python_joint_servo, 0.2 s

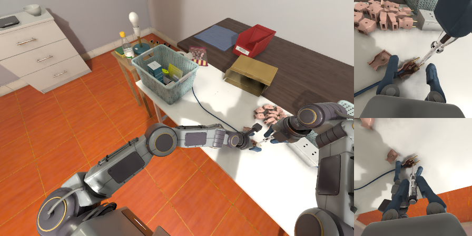R joints 120 -3 -7 36 -38 -78 -121, 552 -175 129, 6 0 -100, -37 -93 -3, 12. L joints 98 -12 50 52 3 0 125, 561 -161 31, 56 -69 -47, -78 -63 0, 58. Torso joints 253. Base. Camera 215 37 559, 42 28 -87, 55 -83 0
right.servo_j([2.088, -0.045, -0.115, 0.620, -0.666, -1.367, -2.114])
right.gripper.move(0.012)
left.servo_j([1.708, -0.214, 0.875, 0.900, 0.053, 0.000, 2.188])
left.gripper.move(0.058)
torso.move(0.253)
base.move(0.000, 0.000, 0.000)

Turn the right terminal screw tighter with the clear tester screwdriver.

right.servo_j([2.088, -0.045, -0.115, 0.619, -0.665, -1.367, -2.114])
right.gripper.move(0.000)
left.servo_j([1.699, -0.216, 0.870, 0.878, 0.038, -0.026, 2.177])
left.gripper.move(0.048)
